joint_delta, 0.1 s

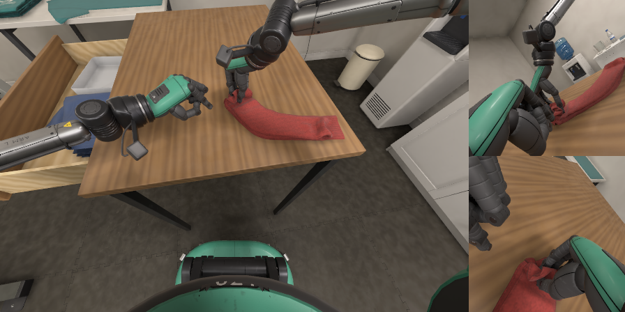R joints 126 28 -119 97 87 -41 39, 578 -7 857, -4 -2 -100, 82 57 -5, 6, tips 15 35 125, 21 55 126, 4 56 126, -13 55 122, -27 57 109. L joints 64 73 -69 126 -26 2 97, 500 69 891, 41 -58 -70, -41 57 -71, 0, tips 21 -44 81, 17 -48 125, 6 -44 74, -10 -40 66, -22 -39 60. Torso joints 162. Base. Head 0 46. Camera 176 0 1186, 51 0 -86, 0 -100 0

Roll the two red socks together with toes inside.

R501505497508495501505494t500503499i500495499m500494500r500494500l500495500 L502500498500500500501500t500500500i500500500m500501500r500500500l500500500 B500500500 E500499
